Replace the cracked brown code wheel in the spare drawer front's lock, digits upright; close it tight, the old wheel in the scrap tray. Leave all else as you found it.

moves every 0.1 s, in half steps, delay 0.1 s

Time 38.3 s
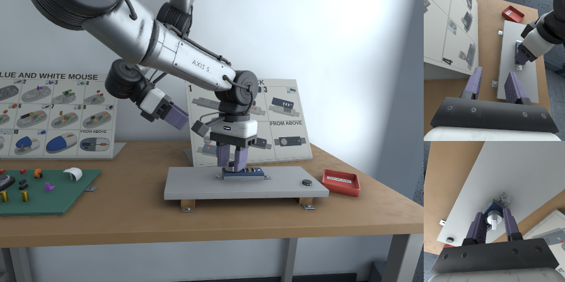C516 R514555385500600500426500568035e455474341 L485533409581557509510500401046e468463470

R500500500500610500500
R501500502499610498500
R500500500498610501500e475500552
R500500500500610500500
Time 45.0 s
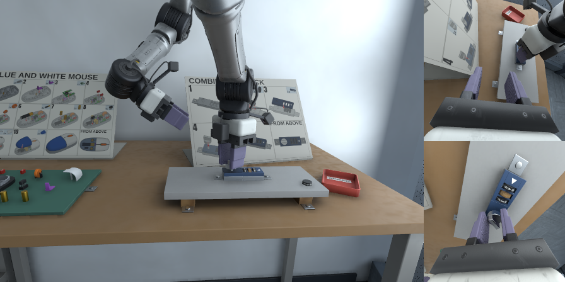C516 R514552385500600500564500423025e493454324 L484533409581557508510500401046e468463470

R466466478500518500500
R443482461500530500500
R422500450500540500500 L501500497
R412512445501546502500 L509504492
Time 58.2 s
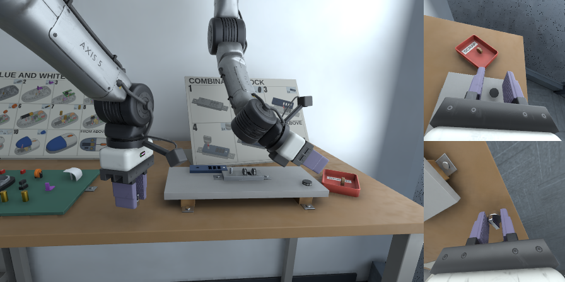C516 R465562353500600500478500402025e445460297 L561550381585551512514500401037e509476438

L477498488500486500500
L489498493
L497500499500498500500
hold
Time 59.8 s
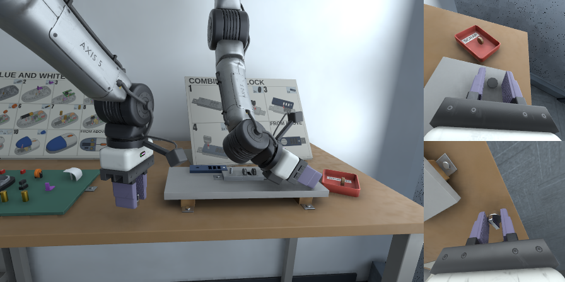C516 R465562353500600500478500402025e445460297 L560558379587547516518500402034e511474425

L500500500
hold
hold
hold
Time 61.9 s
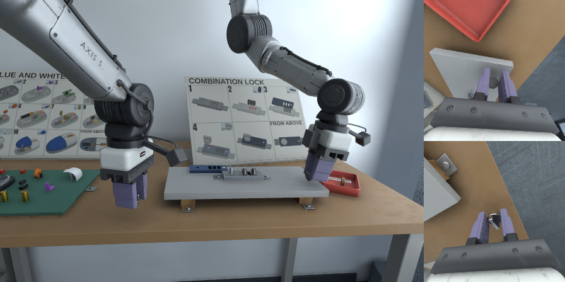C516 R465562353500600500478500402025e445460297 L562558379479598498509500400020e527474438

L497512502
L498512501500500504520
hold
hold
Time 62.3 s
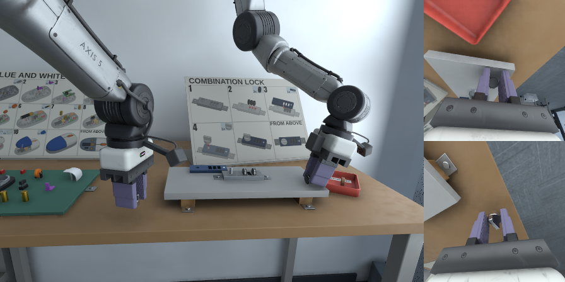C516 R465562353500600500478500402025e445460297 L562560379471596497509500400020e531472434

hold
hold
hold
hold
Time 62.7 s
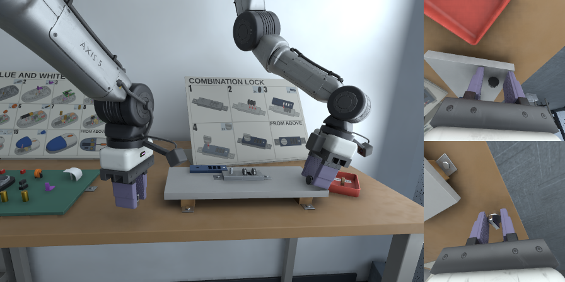C516 R465562353500600500478500402025e445460297 L562560379471596497509500400040e531472434

hold
hold
L500492500501500495500
L500484500501500486500
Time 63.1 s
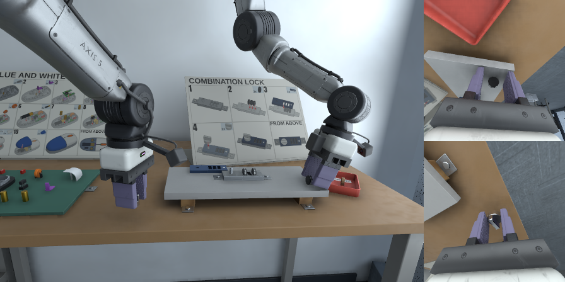C516 R465562353500600500478500402025e445460297 L562560379472596498509500400040e531473434

L501486502504500470500
L499490503503500454500e451512535
L498492501505500441500e441512534
L497492502505500437500e442510527
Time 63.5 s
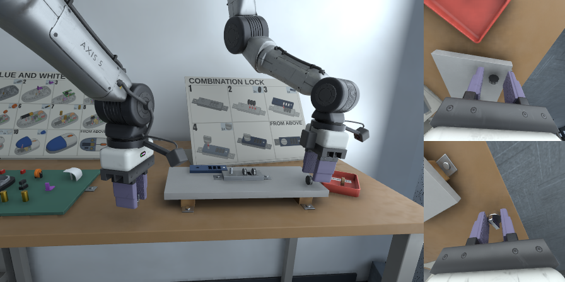C516 R465562353500600500478500402025e445460297 L562557380503600500509500400040e521475442

L497490499506500434500e447506519
L497488499506500434500e449504509
L495490499506500434500e453504499
L493492500506500434500e462502490
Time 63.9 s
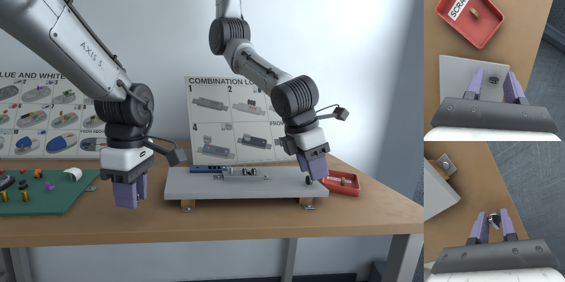C516 R465562353500600500478500402025e445460297 L561555380548587504509500400040e511476444

L495492499506500439500
L494494497504500447500
L496494498502500460500
L497496499503500473500
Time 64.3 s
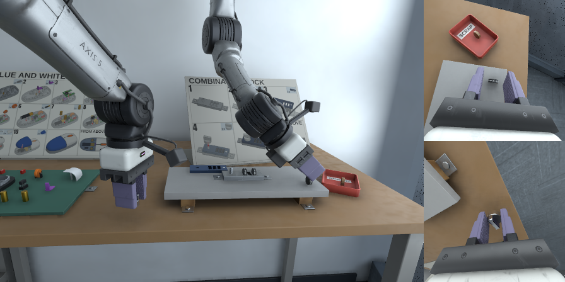C516 R465562353500600500478500402025e445460297 L560553379576565507509500400040e507476441

L498498501501500486500
hold
L501500502
hold
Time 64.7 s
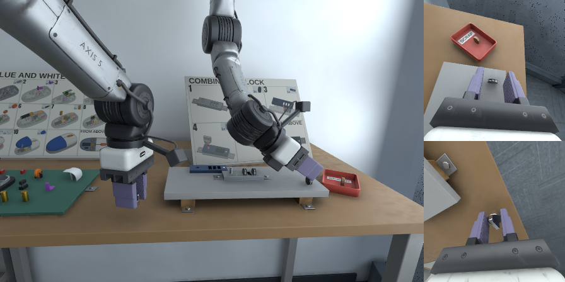C516 R465562353500600500478500402025e445460297 L560553379582557507509499400040e507476439

hold
hold
L506506499501498502492
L512512497
L512514497500498500500
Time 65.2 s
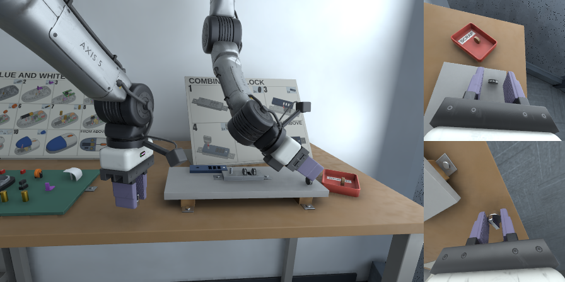C516 R465562353500600500478500402025e445460297 L560554379581558507509500400040e507476438

L504512500
L500508500
L500502500
hold
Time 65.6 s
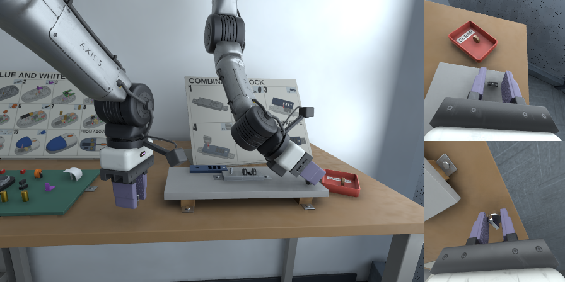C516 R465562353500600500478500402025e445460297 L562556379581558508510500401032e509476435

hold
hold
L500500500500500500468
hold
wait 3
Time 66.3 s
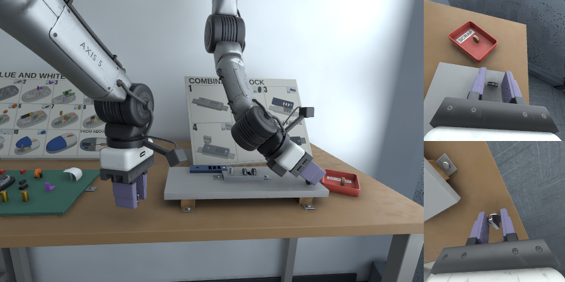C516 R465562353500600500478500402025e445460297 L562556379581558508510500401028e509476435

hold
hold
hold
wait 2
L500486500
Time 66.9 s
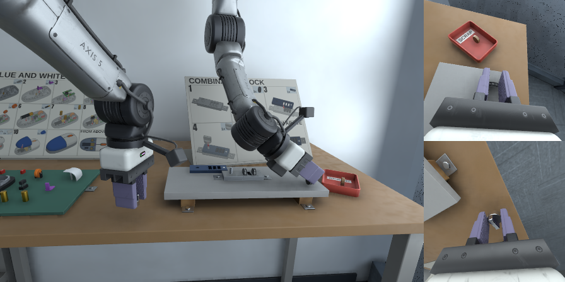C516 R465562353500600500478500402025e445460297 L562556379581558508510500401020e509476435

L498470501
L489464504
L472464507
L443476513
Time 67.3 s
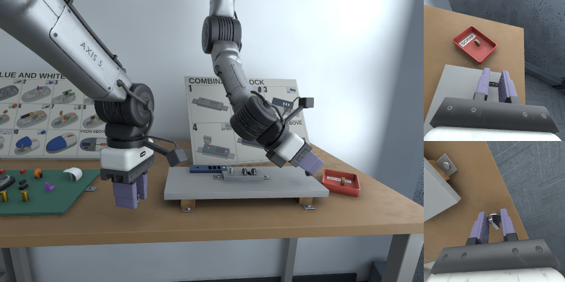C516 R465562353500600500478500402025e445460297 L560550380581558508510500401020e507476440

L415488517
L401496521502502499500
L399498522
L412500519
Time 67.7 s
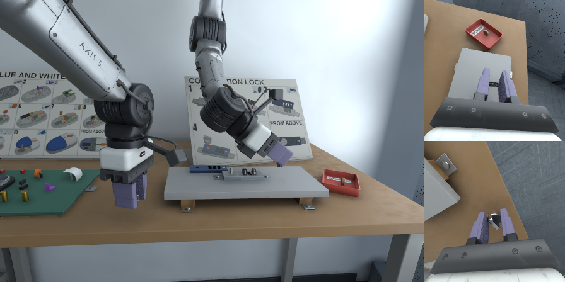C516 R465562353500600500478500402025e445460297 L539547384581558508509500400020e494475448

L427502514
L454512508
L478522506500502500500
L496522500
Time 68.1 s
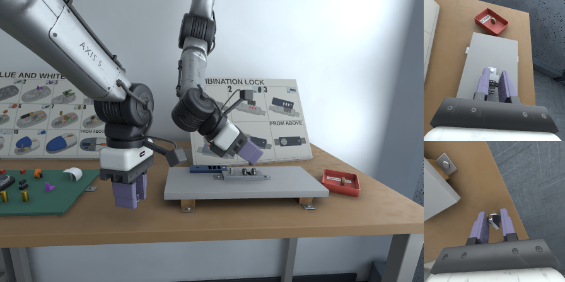C516 R465562353500600500478500402025e445460297 L528550386582557507509500400020e489474448

L500518500
L500512500
hold
L500500500
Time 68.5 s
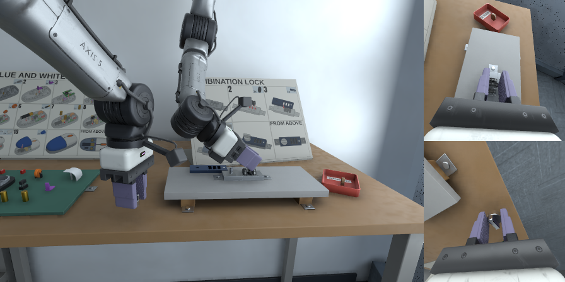C516 R465562353500600500478500402025e445460297 L529552386582558507508500400020e490474447

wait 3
L500504500
L500506500
L500506500
L500504500
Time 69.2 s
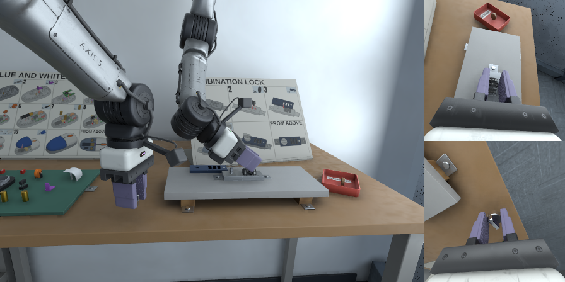C516 R465562353500600500478500402025e445460297 L529553386582557507508500400020e490474446

L499502498
L497502499
hold
L498500501
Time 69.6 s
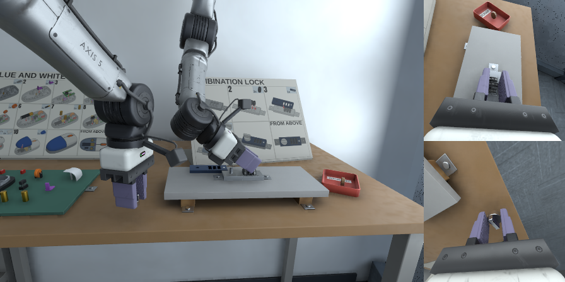C516 R465562353500600500478500402025e445460297 L528553386582557507509500400020e490474446

L497500499
hold
L497502499
L500504500
L500506500
L500506500
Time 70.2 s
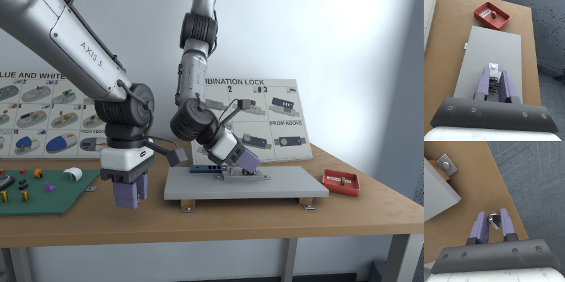C516 R465562353500600500478500402025e445460297 L528554386582557507509500400020e490474445

L500506500
L500506500
L500504500
hold
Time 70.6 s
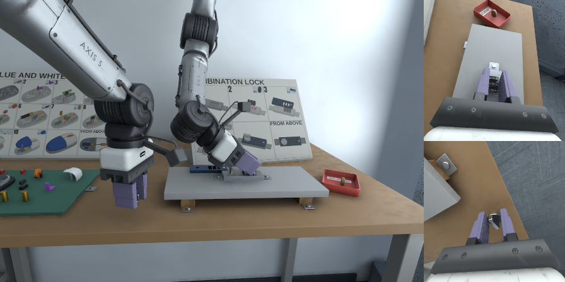C516 R465562353500600500478500402025e445460297 L528555386582557507508500400020e490474444

hold
L500500500500500500510
hold
hold
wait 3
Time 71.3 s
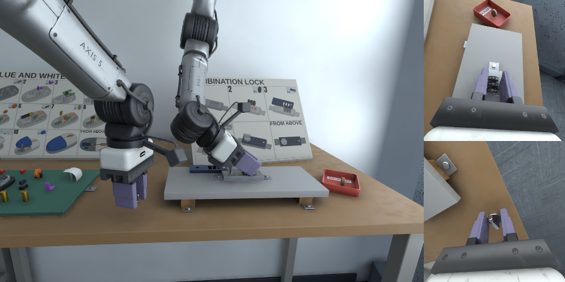C516 R465562353500600500478500402025e445460297 L528555387582557507509500400030e490474444

L501492497
L500478500
L488472507500500500516
L470476513
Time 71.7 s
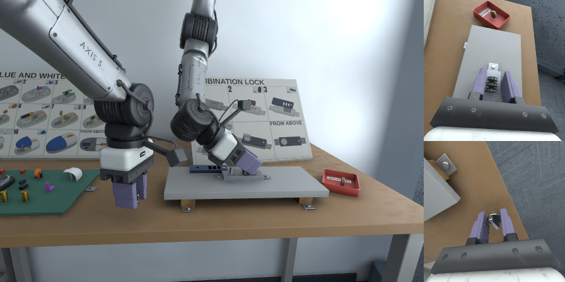C516 R465562353500600500478500402025e445460297 L528553386581558507508500400030e490474446

L445486520
L424496528
L416502530
L421504527
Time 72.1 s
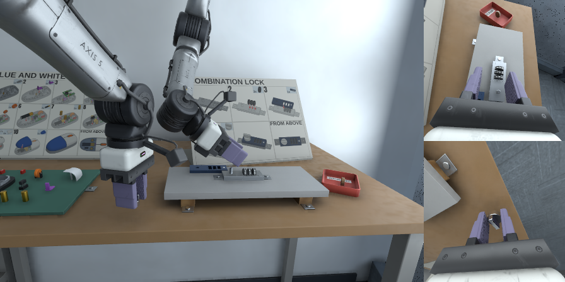C516 R465562353500600500478500402025e445460297 L515550391581558507508500400046e481472452

L439502522
L458502515
L476502510
L490500503
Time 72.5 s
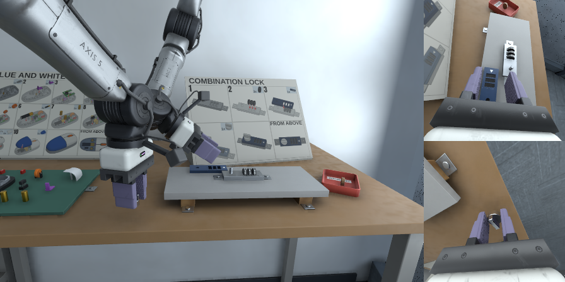C516 R465562353500600500478500402025e445460297 L503550396582558507508500400046e476470453

hold
hold
L503512501
L503522501
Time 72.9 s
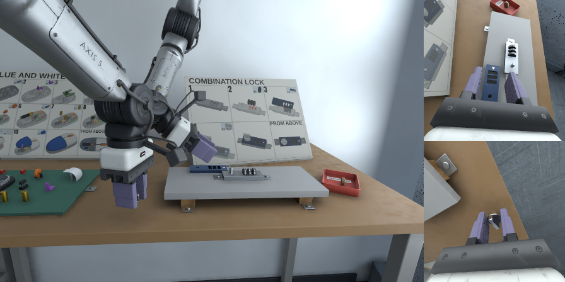C516 R465562353500600500478500402025e445460297 L503550396582557507508500400046e477470453

L504524500
L502522499
L500522500500502500500
L500518500
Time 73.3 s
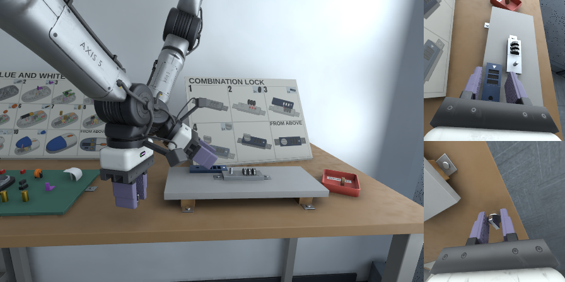C516 R465562353500600500478500402025e445460297 L503556396582557507508500400046e478471448

L501510502
L500504500
hold
L500500500500500500460
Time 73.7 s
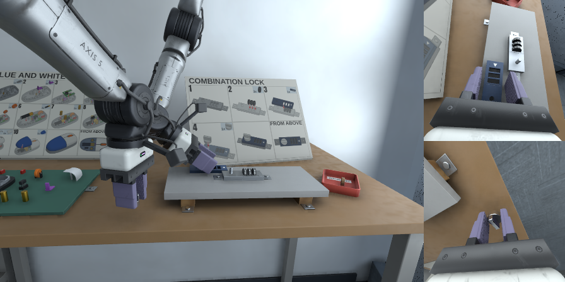C516 R465562353500600500478500402025e445460297 L503558396582557506507500400046e479471447

L500500500500500500460
L500500500500500500460
L500500500500500500460
hold
